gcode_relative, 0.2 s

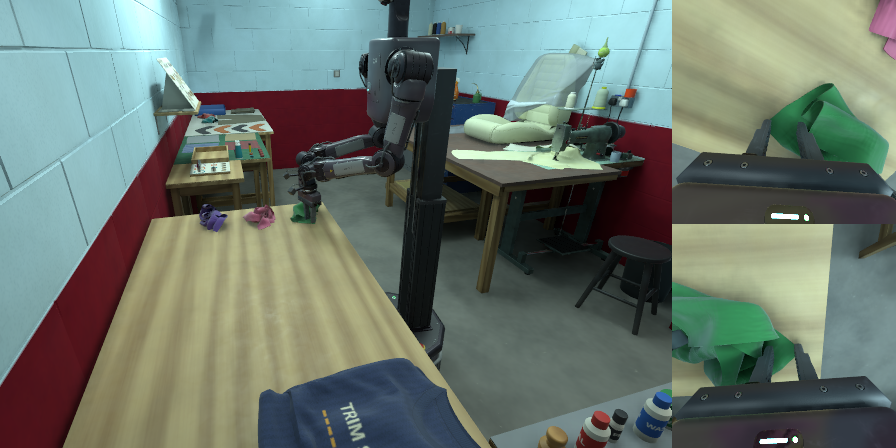R 368 -227 817, 0 0 -100, 15 -99 0, 29. L 371 -65 816, 0 0 -100, 46 -89 0, 37. Base. Camera 511 1380 1463, -16 -89 -42, -99 17 0

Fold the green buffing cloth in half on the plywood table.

T1 G91 G1 X0.6 Y0.2 Z-1.4 A0.0 B0.0 C0.0 S29.8
T2 G91 G1 X-0.4 Y0.0 Z-1.2
